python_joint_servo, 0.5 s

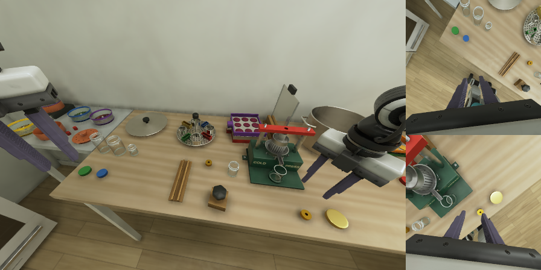R joints 106 77 -99 125 -84 93 -76, 352 -333 129, 1 0 -100, -84 -55 0, 48. L joints 125 68 -92 119 -63 110 -90, 333 301 277, 0 0 -100, 57 -82 0, 36. Torso joints 404. Base. Head 0 41. Camera 154 0 501, 75 0 -66, 0 -100 0
right.servo_j([1.847, 1.352, -1.732, 2.184, -1.466, 1.623, -1.322])
right.gripper.move(0.048)
left.servo_j([2.185, 1.190, -1.603, 2.077, -1.093, 1.916, -1.565])
left.gripper.move(0.036)
torso.move(0.404)
base.move(0.000, 0.000, 0.000)
head.move(0.001, 0.722)

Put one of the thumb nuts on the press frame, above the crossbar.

right.servo_j([1.743, 1.476, -1.786, 2.316, -1.590, 1.524, -1.499])
